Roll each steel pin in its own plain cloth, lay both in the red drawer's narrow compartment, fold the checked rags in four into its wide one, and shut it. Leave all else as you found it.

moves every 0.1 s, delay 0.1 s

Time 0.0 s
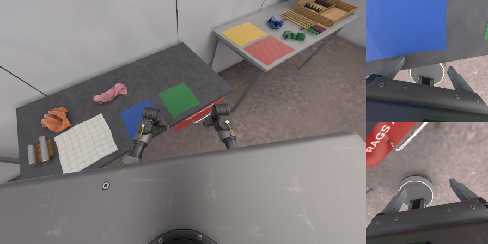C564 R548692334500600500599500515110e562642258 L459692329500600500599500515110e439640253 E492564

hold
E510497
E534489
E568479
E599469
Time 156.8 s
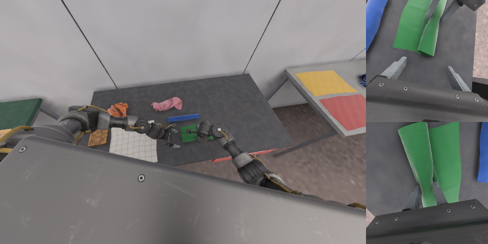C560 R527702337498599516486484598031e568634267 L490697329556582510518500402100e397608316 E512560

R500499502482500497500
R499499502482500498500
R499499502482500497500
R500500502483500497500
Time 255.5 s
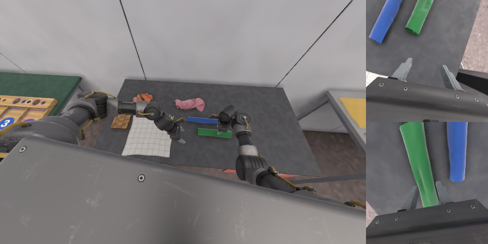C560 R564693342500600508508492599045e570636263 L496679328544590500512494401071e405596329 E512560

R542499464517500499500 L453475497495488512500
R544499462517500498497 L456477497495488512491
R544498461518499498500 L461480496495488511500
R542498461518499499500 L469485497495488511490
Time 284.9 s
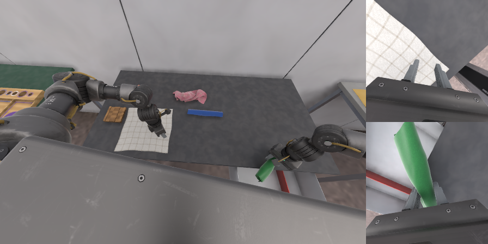C560 R618669283500600500437500578032e654564246 L470666326517599498544491410041e400582333 E512560

R528498471499488499500
R530499469499487499500
R531499468499487498500
R533500466499487498500
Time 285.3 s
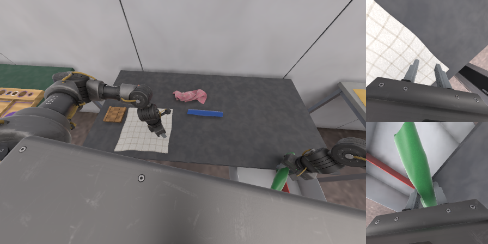C560 R630669272501600499425501567032e657561231 L470666326517598498544491410041e400582333 E512560

R534500465499487498500
R534501466499487499500
R534502466500487499500
R534503466500487499500
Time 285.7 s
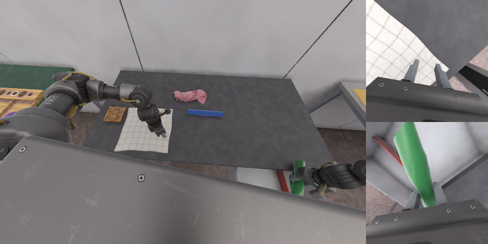C560 R643670259503600499415503552032e657557217 L470666326517599498544491410041e400582334 E512560

R533503467499487498500
R531504470499487498500
R529504471499487498500
R527505473499487498500
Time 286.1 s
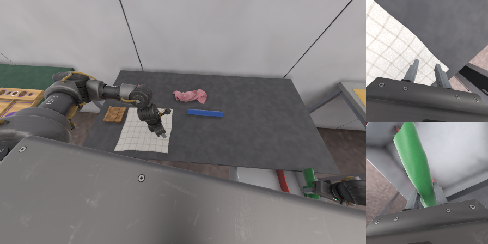C560 R656673247505600499407505537032e656554209 L470666326517599498544491410041e400582334 E512560

R524505476499487498500
R521505480499487499500
R517506484499487499500
R513506489500488498500
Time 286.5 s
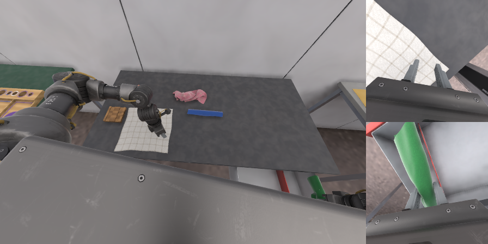C560 R665676238507600499402507520032e656553206 L470666326517599498544491410041e400582334 E512560

R509507493500488498500
R505509496499492498500
R502511498
R501515500500500498500
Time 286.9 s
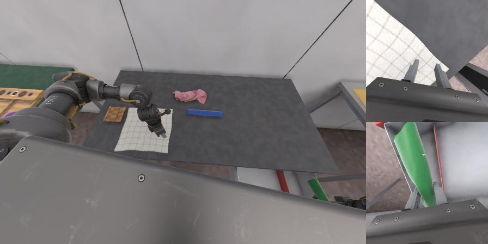C560 R668680235509600499401509507032e656555209 L470666326517599499544491410041e400582334 E512560

R502519499500500498500
R501524500
R501526500500500499500
R501529500500500498500
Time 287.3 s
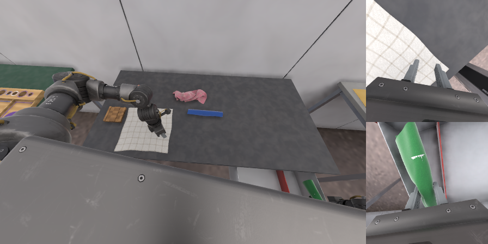C560 R669689235511599499401511507032e657562215 L470666326517599498544491410041e400582334 E512560

R500531500
R499532500500500498500
R500531499
R500519499
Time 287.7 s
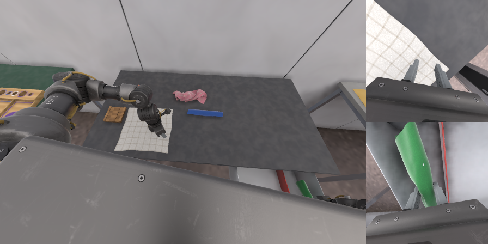C560 R670703235513599499401513507032e655573224 L470666326517599498544491410041e400582333 E512560

hold
hold
hold
R499497500
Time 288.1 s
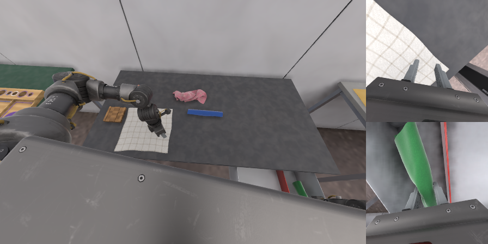C560 R670706235513599500401513507032e654575225 L470666326517599499544491410041e400582334 E512560

hold
hold
R500497501499500499500
hold
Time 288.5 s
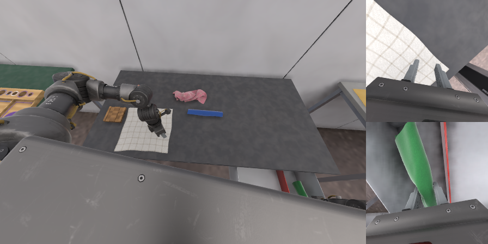C560 R670706235514599499401514507032e654575225 L470666326517599498544491410041e399582334 E512560

hold
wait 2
R499497499
R499499499
R497508498
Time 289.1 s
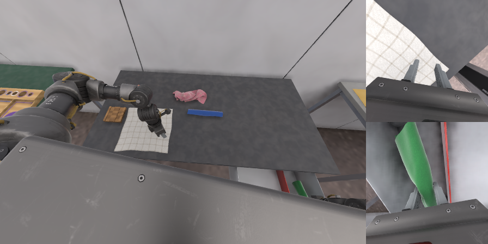C560 R670706235514599499401514507032e654575225 L470666326517599498544491410041e400582334 E512560

R495518498
R495522498
R497519498
R499513499
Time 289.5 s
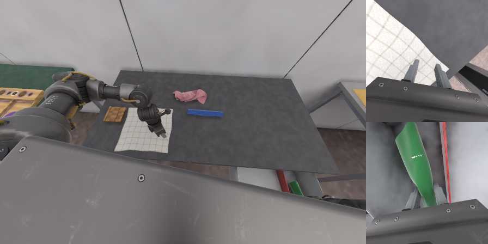C560 R669714234514599499401514507032e651583228 L470666326517599498544491410041e400582333 E512560

R500509500
R501507500500500499500
R502506499
R503505499500500498500
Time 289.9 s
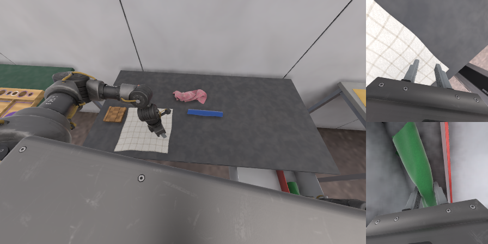C560 R669719234515599499401515507032e650588230 L470666326517599498544491410041e400582334 E512560

R505504500
R506503500
R507502499499500499500
R508500499
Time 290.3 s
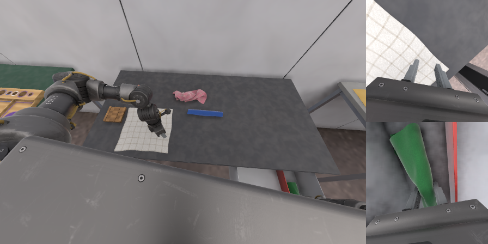C560 R671721234516599499402516507032e648591230 L470666326517599498544491410041e400582334 E512560

R509499499500500498500
R506498500
hold
R500497500
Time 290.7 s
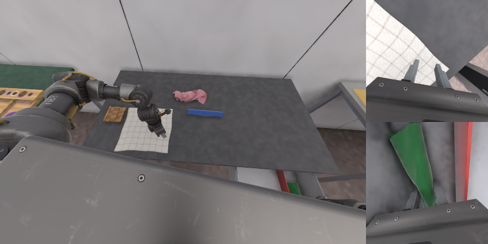C560 R674722234518598499402518507032e648592231 L470666326517599498544491410041e400582334 E512560

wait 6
R500499500
R500500500
hold
hold
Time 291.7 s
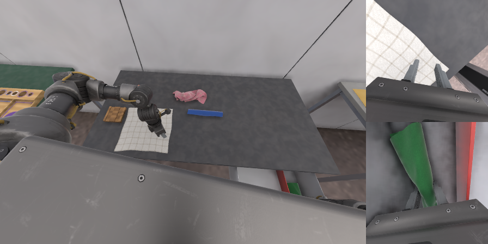C560 R674723234517598499402517507032e647592231 L470666326517599498544491410041e400582334 E512560

hold
hold
R500499500
R500500500
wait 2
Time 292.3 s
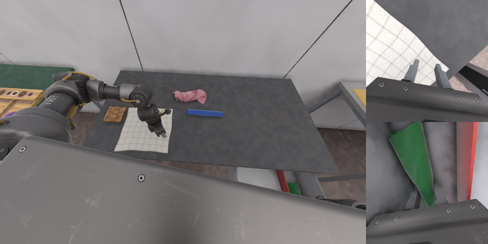C560 R674723234517598499402517507032e647593231 L470666326517599498544491410041e400582334 E512560

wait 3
R500499500
R500500500
R499500500
hold
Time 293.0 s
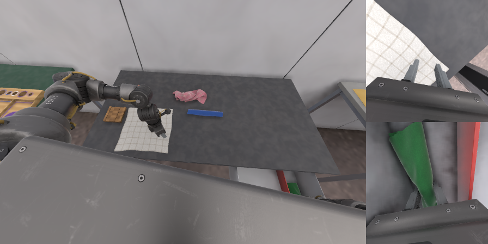C560 R674724234518598499402518507032e646594231 L470666326517599498544491410041e400582334 E512560

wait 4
R500497500500499500506
hold
R500499499500500500514
R500499499500500500510
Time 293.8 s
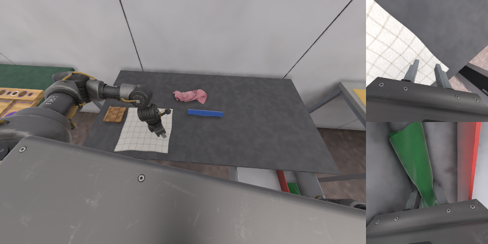C560 R674724234518598499402518506040e647594231 L470666326517599498544491410041e400582334 E512560

R499500500
hold
hold
hold
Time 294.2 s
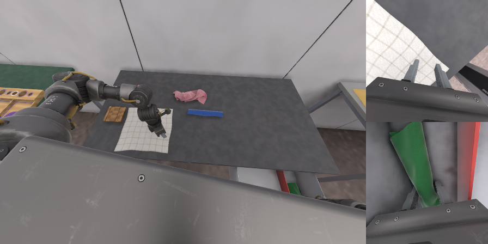C560 R674724234517598499402517506043e647594231 L470666326517598498544491410041e400582334 E512560

hold
hold
hold
R499497500
R498493500
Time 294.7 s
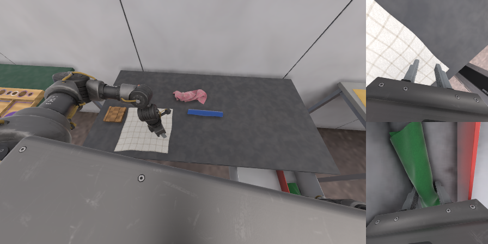C560 R674724234517598499402517506043e647594231 L470666326517598498544491410041e400582334 E512560

R497487500
R497483500
R496479500
R496476500500500500513
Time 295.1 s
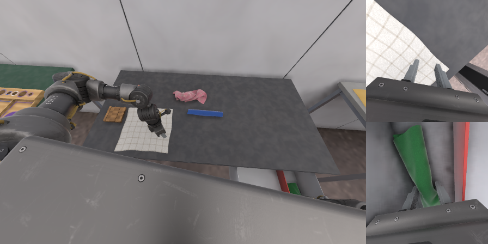C560 R673718234518598499402518506043e650587229 L470666326517598498544491410041e400582334 E512560

R496472500500500502500
R495468500500500503525
R495461500500500504500
R493454501500501504522
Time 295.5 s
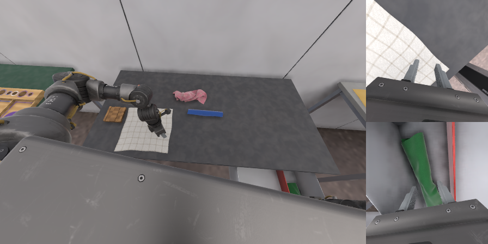C560 R671707234515599499401515506065e655574223 L470666326517599498544491410041e400582333 E512560

R493448500500501504500
R493448500500500503500
R495464500
R498484500
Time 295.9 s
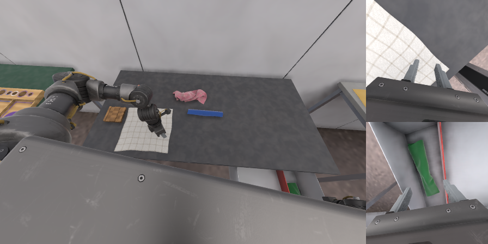C560 R669688234512599499401512507080e657559212 L470666326517598498544491410041e400582334 E512560

R499498500500500501500
hold
hold
R496485501
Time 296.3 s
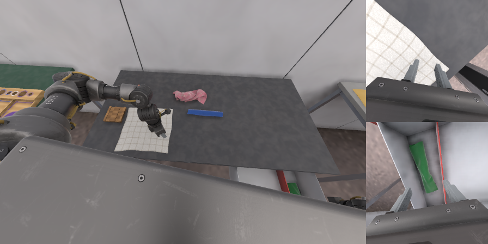C560 R669686234511599499401511507080e657559211 L470666326517599498544491410041e400582333 E512560

R491471503
R487465505
R485471507500501500500
R482481511500507501500
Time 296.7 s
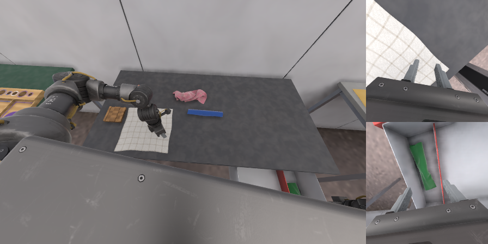C560 R665676236511599499401511507080e656552205 L470666326517598499544491410041e400582334 E512560

R480489514500513502497
R478493519501517502500
R475493524501517502500
R472494529501518502500
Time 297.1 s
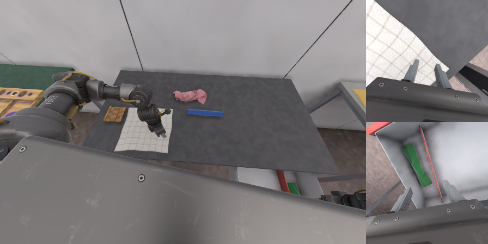C560 R657671242509600499403509524077e656552206 L470666326517599498544491410041e400582333 E512560

R471494532501518502500
R469495535501518502500
R468496538501517502496
R466496540501517502500
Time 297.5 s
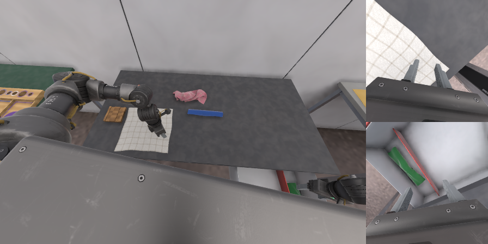C560 R646669254506600499412506546077e657557215 L470666326517598499544491410041e400582334 E512560

R467496541501518502500e500514541
R466497542501518502500
R466497542501518502500
R465498541500518502500
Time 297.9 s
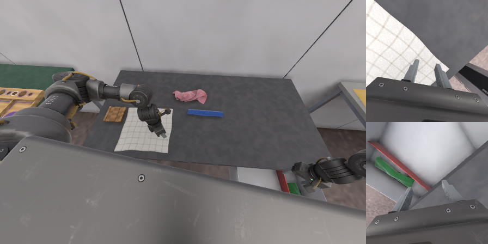C560 R633668270503600499425503566073e657562231 L470666326517599499544491410041e400582334 E512560

R465498541501518501497
R466499540501517501500
R467500537501517502500
R467500535500514502500e486509543
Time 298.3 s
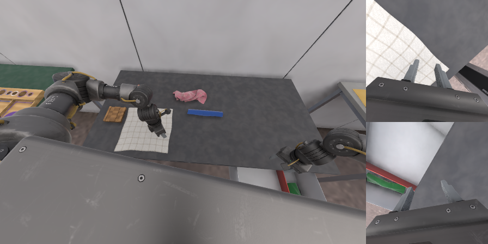C560 R620667286501600500442501582070e653568249 L470666326517599499544491410041e400582334 E512560

R467500535500510501500e483508545
R465499537500508500500
R464500537500507500500
R462500539500507500500
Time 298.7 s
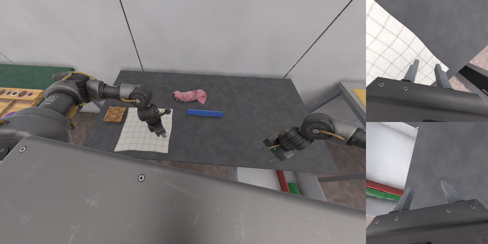C560 R607667300500600500455500589070e646571266 L470666326517599499544491410041e400582334 E512560

R461500540500507500500
R459500541500507499500
R459500540500507499500e464504545
R458500541501507500500e460496547
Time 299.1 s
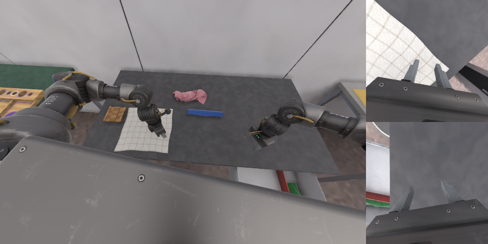C560 R592668315500600499463501593070e633575284 L470666326517599499544491410041e400582334 E512560

R458500542501507500500e459495543
R459500541500507500500e457500538
R459500540500507500500e455502534
R460501539500508500500
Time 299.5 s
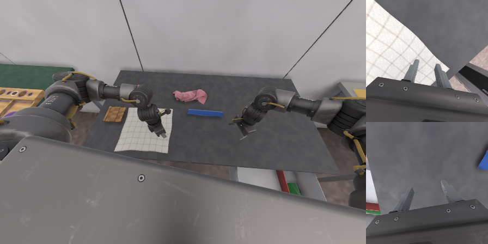C560 R575668331500600499473501596070e617574300 L470666326517598499544491410041e400582333 E512560

R460501539501507500500
R461501537501507500500
R463500536501507500500
R465500534500508500500
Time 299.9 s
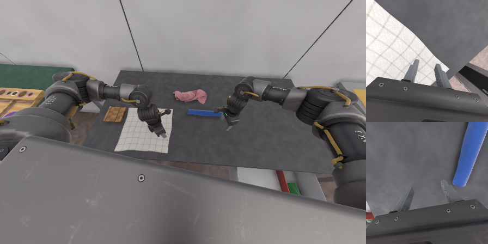C560 R560668346500600500482500598070e598575309 L470666326517599498544491410041e400582333 E512560

R467501532500507500500
R469501529501507500500
R472501527501507500500
R475501525501507500500
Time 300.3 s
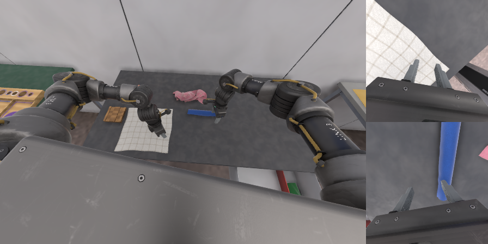C560 R548669358500600499492501600070e578576315 L470666326517598498544491410041e400582333 E512560

R478502522501507500497
R482502517501507500497
R486502514500508499497
R490502510500508499500
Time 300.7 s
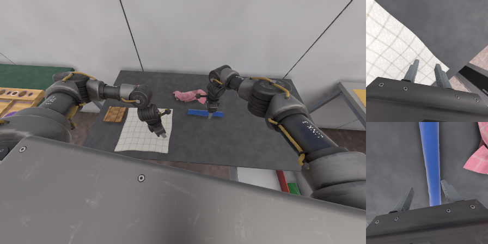C560 R540669366500600500502500600067e560576316 L470666326517598498544491410041e400582333 E512560

R493502506500507500500e472501498
R497504503
R500507502
R501513500e487509495
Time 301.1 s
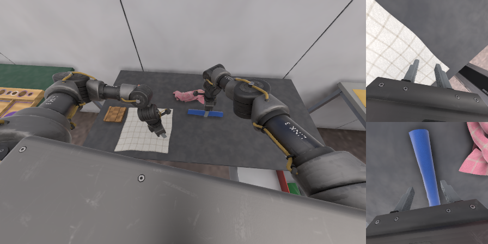C560 R537670369500600499509501600067e550577315 L470666326517598498544491410041e400582334 E512560

R500516500
R500517500
R499516501
R500511500
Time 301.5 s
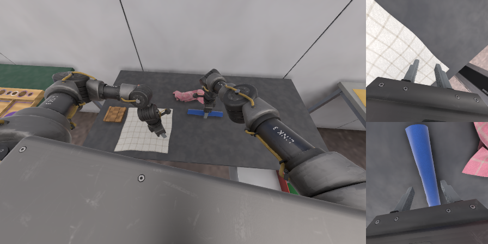C560 R537676369500600499509501600067e545582312 L470666326517598498544491410041e400582333 E512560

hold
R501501500
hold
hold
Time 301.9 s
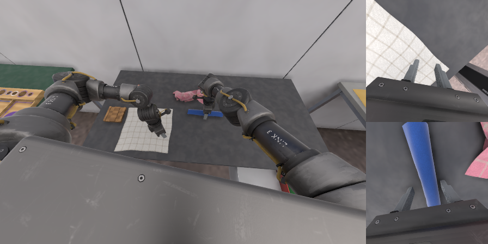C560 R537678369500600500509500600067e545583312 L470666326517598498544491410041e400582333 E512560

R501502501501501500497
R502504502
R502505502
R502504502500500500496
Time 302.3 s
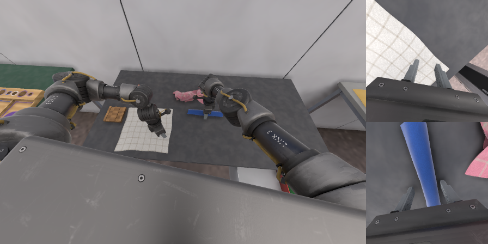C560 R538679369500600500510500599064e545584311 L470666326517598498544491410041e400582334 E512560

R501503502e502500500
Re502498502
R500501501
R500501500500500500500
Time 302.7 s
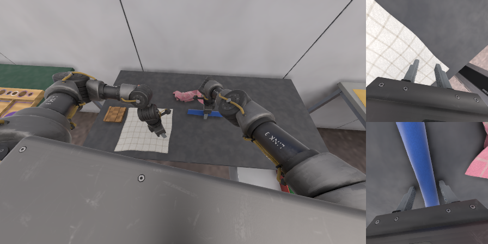C560 R538681370500600500510500599060e546584311 L470666326517598498544491410041e400582333 E512560

hold
R500500500500500500491
Re502498501
R500500501
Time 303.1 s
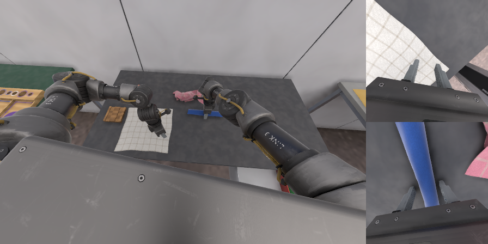C560 R538681370500600500510500599060e545584311 L470666326517598498544491410041e400582333 E512560

Re503497502
hold
hold
hold
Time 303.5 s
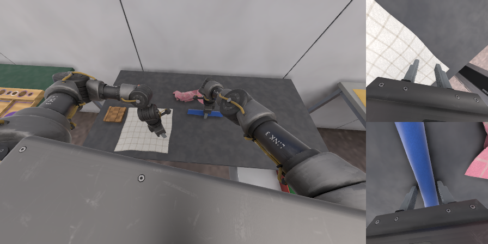C560 R538681370500600500510500599051e546583312 L470666326517598498544491410041e400582333 E512560

R501499500500500500491
hold
hold
R500500500
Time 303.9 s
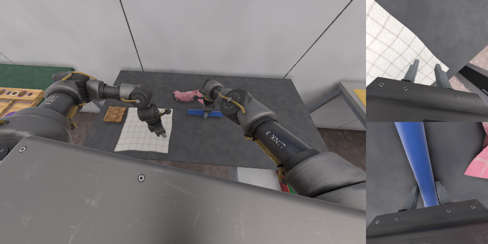C560 R538681370500600500510500599042e546583312 L470666326517598498544491410041e400582334 E512560

R500500501500500500492
hold
R500500500500500500497
R500500500500500500490
